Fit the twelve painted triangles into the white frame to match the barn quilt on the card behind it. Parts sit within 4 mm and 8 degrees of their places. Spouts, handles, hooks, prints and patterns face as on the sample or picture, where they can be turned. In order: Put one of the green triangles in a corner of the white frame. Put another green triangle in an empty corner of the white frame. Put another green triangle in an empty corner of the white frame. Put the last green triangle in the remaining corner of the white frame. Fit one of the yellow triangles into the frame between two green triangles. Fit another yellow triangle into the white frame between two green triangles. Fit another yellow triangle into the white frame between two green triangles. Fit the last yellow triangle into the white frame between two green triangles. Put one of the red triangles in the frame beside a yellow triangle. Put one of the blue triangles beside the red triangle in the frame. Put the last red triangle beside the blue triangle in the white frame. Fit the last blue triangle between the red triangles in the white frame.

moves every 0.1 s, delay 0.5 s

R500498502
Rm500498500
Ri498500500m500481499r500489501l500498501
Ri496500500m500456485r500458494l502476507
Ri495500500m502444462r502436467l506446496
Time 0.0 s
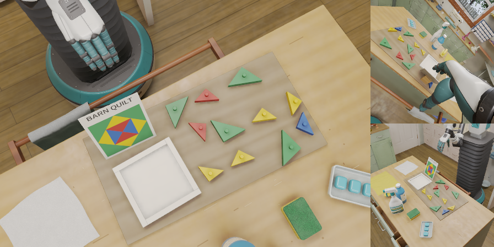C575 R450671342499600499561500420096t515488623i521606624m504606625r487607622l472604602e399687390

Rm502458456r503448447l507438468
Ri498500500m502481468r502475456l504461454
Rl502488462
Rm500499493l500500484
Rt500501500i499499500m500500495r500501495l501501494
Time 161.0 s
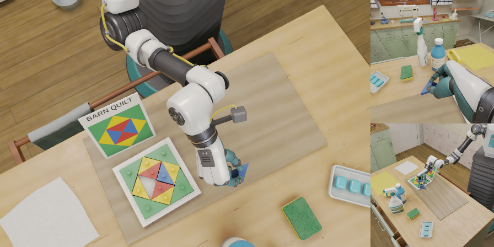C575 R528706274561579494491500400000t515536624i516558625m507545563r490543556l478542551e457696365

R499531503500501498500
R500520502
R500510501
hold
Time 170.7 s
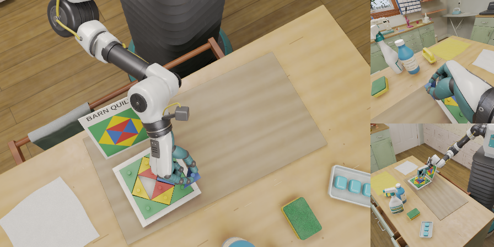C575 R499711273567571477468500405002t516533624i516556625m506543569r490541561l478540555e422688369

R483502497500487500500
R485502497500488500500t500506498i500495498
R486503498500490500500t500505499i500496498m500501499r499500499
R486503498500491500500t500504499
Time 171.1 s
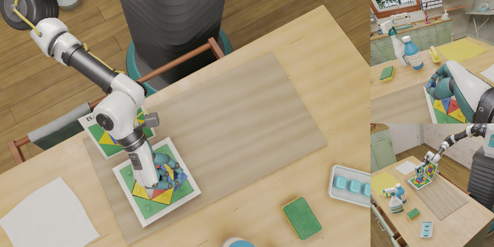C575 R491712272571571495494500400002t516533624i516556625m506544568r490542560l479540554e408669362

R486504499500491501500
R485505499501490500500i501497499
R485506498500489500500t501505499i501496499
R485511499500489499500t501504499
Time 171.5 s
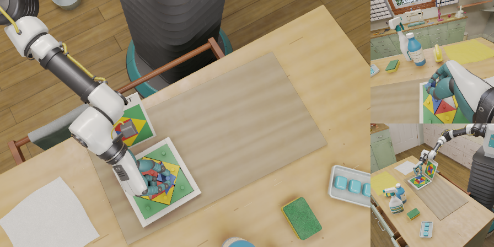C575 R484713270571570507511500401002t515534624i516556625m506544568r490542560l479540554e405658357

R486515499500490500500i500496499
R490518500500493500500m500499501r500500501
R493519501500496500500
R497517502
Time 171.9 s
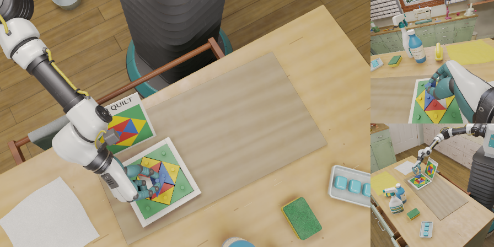C575 R477716269569570516523500403002t515534624i516556625m506545567r490541560l479540554e407654354

R500511502
R501505502
hold
hold
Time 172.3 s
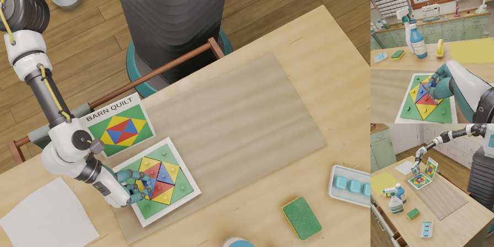C575 R473723269568570523533500406002t516534624i516557625m506544568r490541560l479540554e412663354

hold
hold
hold
R500497501
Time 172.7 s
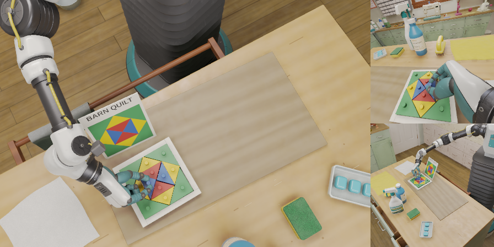C575 R472727269568570524533500406001t516534624i516557625m506544568r490541560l479540554e414666354

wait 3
R501498501
R502498501500499500500
R502498501500498500500
R502500501
R501501501
R501502501
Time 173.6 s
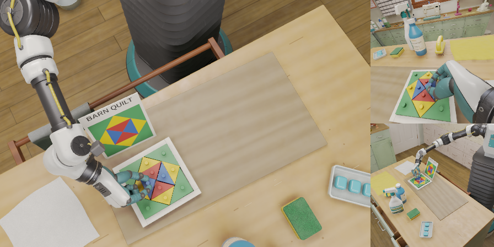C575 R472727269568570524533500406001t516534624i516557625m506544568r490541560l479540554e414666354

R500502501
R500502502
R501502502
R501503501
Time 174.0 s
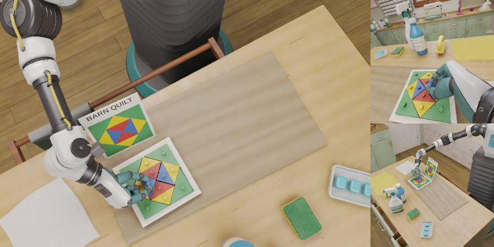C575 R473727268567570525535500406001t516534624i516557625m506544568r490541560l479540554e416667353

R501503501
R501503501
R501502501
R501501501499499500500
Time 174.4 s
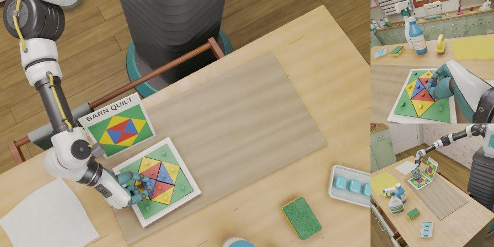C575 R472729268567570525535500406002t516534624i516557625m506544568r490541560l479540554e417668353

R500500501
hold
hold
hold
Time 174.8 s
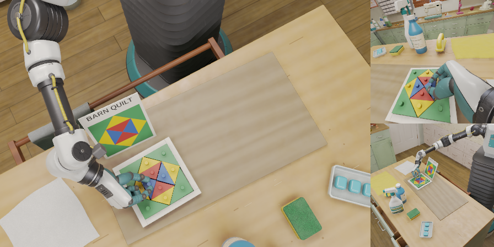C575 R473731268567570525535500406002t516534624i516557625m506544568r490541560l479540554e418670353

Rt500502500i500498500
Rt501500500i500499500
Rt500498500i500502500
Rt500496500i500504500
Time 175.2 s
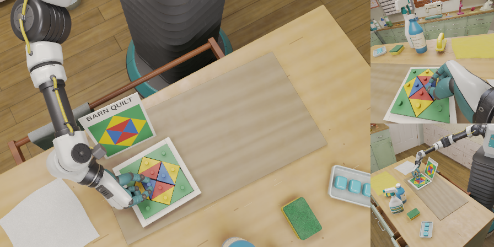C575 R472731268567570525536499407002t516534624i516557625m506544568r490541560l479540554e419670353

Rt499489500i499513500m500500502r500500501l500500501
Rt499489500i499514500m500499503r500500502l500500502
Rm500500505
Rt500497500m500499503r500500502l500500502
Rm500500502r500500502
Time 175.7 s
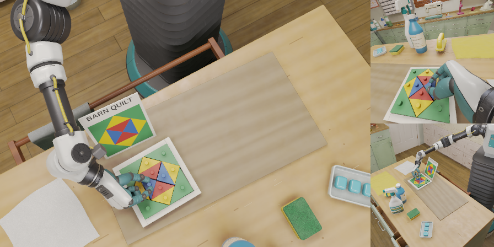C575 R472731268567570525536499407004t516532624i516558625m506544568r490541560l479540554e419670353

Rm500501502r500500502l500500502
R501496501r500500502
R501493501
R500484501r500499501
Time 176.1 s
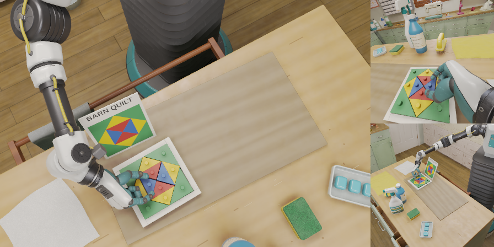C575 R472731268567570525536499407021t515522624i515572625m506543572r490541562l478540556e419670353

R500472500r500499501l501499501
R500458497500499501500
R500447492500498502500
R500440487500497502500
R500439483500496502500
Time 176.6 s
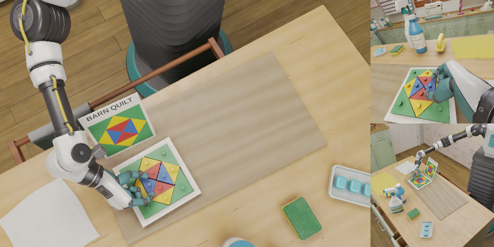C575 R472730268567570525536499407022t515521625i515572625m507544574r490541565l478540558e418669353

R500444483499495502500
R500453485499496501500
R500466490500497501500
R500479495
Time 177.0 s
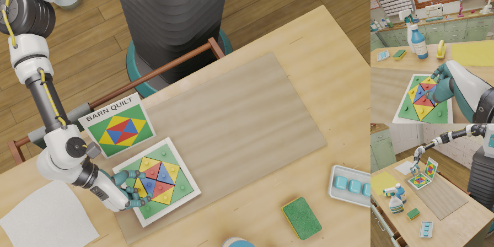C575 R472714266565571526537500407022t515521625i515572625m507544574r490540566l479539559e412657350

R501490499
hold
hold
R500498502
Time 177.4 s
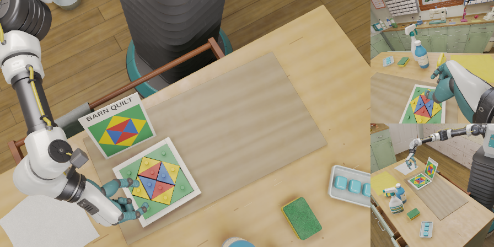C575 R472694259562573529542500409022t515521625i515572625m507544574r490540566l479539559e417653345

hold
hold
hold
hold
